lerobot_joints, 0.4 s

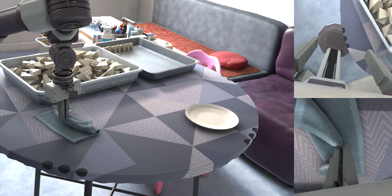R joints 19 115 -40 141 -60 1 67, 222 -447 774, 0 0 -100, -87 48 0, 4. L joints 157 2 -124 110 -34 53 -155, 377 -13 1018, 0 0 -100, 0 -100 0, 104. Torso joints 556. Camera -692 -863 1347, 89 14 -43, 20 -98 10
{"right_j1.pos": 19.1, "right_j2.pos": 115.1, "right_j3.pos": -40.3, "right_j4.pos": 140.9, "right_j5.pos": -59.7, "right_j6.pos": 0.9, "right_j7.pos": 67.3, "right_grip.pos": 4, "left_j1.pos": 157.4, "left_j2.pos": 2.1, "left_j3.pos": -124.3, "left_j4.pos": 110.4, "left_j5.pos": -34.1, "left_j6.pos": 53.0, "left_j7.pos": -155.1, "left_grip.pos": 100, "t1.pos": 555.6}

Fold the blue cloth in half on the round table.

{"right_j1.pos": 18.8, "right_j2.pos": 113.8, "right_j3.pos": -42.3, "right_j4.pos": 141.4, "right_j5.pos": -59.0, "right_j6.pos": -2.1, "right_j7.pos": 67.4, "right_grip.pos": 14, "left_j1.pos": 157.4, "left_j2.pos": 2.1, "left_j3.pos": -124.2, "left_j4.pos": 110.4, "left_j5.pos": -34.1, "left_j6.pos": 53.0, "left_j7.pos": -155.0, "left_grip.pos": 100, "t1.pos": 555.7}
